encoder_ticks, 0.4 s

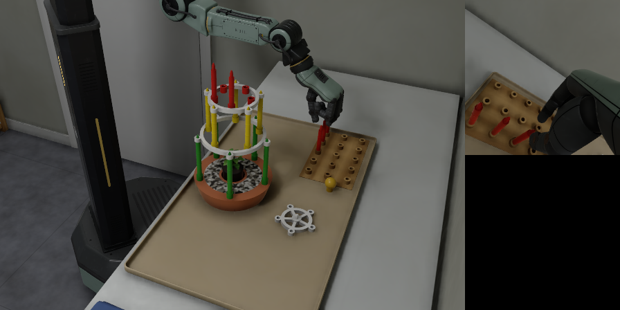R joints 56 19 72 1 -55 -3, 449 -516 131, 0 0 -100, 58 -81 0, 9, tips 20 37 149, 21 76 150, 8 53 90, -14 48 79. Torso joints 825. Base. Camera -276 -1494 907, 33 72 -60, 91 -41 0
2691,2268,2871,2064,1425,2019,9,20,37,149,21,76,150,8,53,90,-14,48,79,825,0,0,2048

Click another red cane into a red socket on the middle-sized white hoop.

2692,2269,2833,2065,1462,2017,6,20,39,149,20,76,150,8,53,90,-14,49,79,825,0,0,2048
